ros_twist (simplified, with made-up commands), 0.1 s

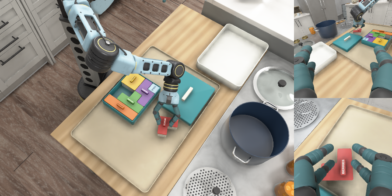R 516 -465 94, 12 -74 -67, -99 -16 0, 34, tips 19 -25 131, 19 25 131, -19 24 131, -19 -25 131. L 395 99 250, 46 -85 -27, -89 -44 -15, 112, tips 19 66 131, 19 -66 131, -19 -66 131, -19 66 131. Base. Camera 556 -869 1065, -13 44 -89, 95 32 2

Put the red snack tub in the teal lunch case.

right_twist: {linear: {x: 0.001, y: 0.004, z: -0.049}, angular: {x: 0.00, y: 0.00, z: 0.00}}
right_gripper: {position: 0.026}
right_thumb: {thumb_x: 0.000, thumb_y: 0.011, thumb_z: 0.000}
right_index: {index_x: 0.000, index_y: -0.018, index_z: 0.000}
right_middle: {middle_x: 0.000, middle_y: -0.018, middle_z: 0.000}
right_ring: {ring_x: 0.000, ring_y: 0.018, ring_z: 0.000}
left_twist: {linear: {x: 0.000, y: 0.000, z: 0.000}, angular: {x: 0.00, y: 0.00, z: 0.00}}
left_gripper: {position: 0.112}
left_thumb: {thumb_x: 0.000, thumb_y: 0.000, thumb_z: 0.000}
left_index: {index_x: 0.000, index_y: 0.000, index_z: 0.000}
left_middle: {middle_x: 0.000, middle_y: 0.000, middle_z: 0.000}
left_ring: {ring_x: 0.000, ring_y: 0.000, ring_z: 0.000}
cmd_vel: {linear: {x: 0.000, y: 0.000}, angular: {z: 0.00}}
